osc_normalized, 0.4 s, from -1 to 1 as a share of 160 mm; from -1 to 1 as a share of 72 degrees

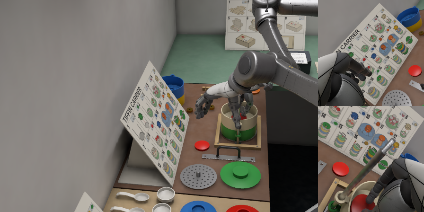R 557 36 114, 1 0 -100, 99 -16 1, 3, tips 16 34 133, 18 61 134, 7 47 79, -11 44 71. L 606 297 262, 0 0 -100, -91 42 0, 104, tips 9 10 133, 25 -112 135, 6 -113 135, -11 -113 131. Base. Camera 539 1319 950, 21 -82 -53, -98 -20 -7

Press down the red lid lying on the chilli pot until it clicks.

[0.001, 0.004, -0.020, 0.000, 0.000, 0.000, 1.00, 0.001, -0.068, 0.030, -0.019, 0.098, 0.035, -0.006, 0.000, 0.015, 0.000, -0.007, 0.014, 0.000, 0.000, 0.000, 0.000, 0.000, 0.000, -1.00, 0.000, 0.000, 0.000, 0.000, 0.000, 0.000, 0.000, 0.000, 0.000, 0.000, 0.000, 0.000, 0.000, 0.000, 0.000]
